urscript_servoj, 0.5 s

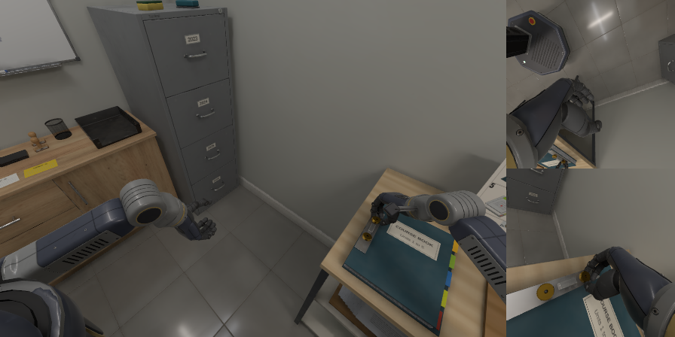R joints 65 62 -80 88 56 -60 7, 562 -309 46, 1 0 -100, 98 21 1, 10, tips 11 34 123, 24 65 126, 5 53 122, -10 43 56, -22 42 51. L joints 77 66 -92 124 61 -75 -154, 446 217 102, 84 -34 -43, 43 -9 90, 47, tips 15 -16 124, 21 -78 125, 4 -78 125, -13 -78 122, -28 -80 109. Torso joints 527. Base. Camera 116 15 595, 73 14 -66, 19 -98 0
servoj([1.1302, 1.0795, -1.3933, 1.5299, 0.9844, -1.0552, 0.1244]) # right
rq_move(228) # right
set_thumb([0.011, 0.034, 0.123]) # right
set_index([0.024, 0.065, 0.126]) # right
set_middle([0.005, 0.053, 0.122]) # right
set_ring([-0.010, 0.043, 0.056]) # right
set_little([-0.022, 0.042, 0.051]) # right
servoj([1.3513, 1.1557, -1.5983, 2.1665, 1.0665, -1.3138, -2.6928]) # left
rq_move(130) # left
set_thumb([0.015, -0.016, 0.124]) # left
set_index([0.021, -0.078, 0.125]) # left
set_middle([0.004, -0.078, 0.125]) # left
set_ring([-0.013, -0.078, 0.122]) # left
set_little([-0.028, -0.080, 0.109]) # left
set_torso([0.527])
set_base([0.000, 0.000, 0.0000])

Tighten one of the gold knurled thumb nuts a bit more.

servoj([1.1248, 1.0811, -1.3919, 1.5247, 0.9921, -1.0618, 0.1230]) # right
rq_move(201) # right
set_thumb([0.012, 0.029, 0.123]) # right
set_index([0.024, 0.070, 0.125]) # right
set_middle([0.005, 0.060, 0.122]) # right
set_little([-0.021, 0.041, 0.052]) # right
rq_move(131) # left
set_middle([0.004, -0.077, 0.126]) # left
set_little([-0.028, -0.081, 0.109]) # left
set_base([0.000, 0.000, 0.0001])
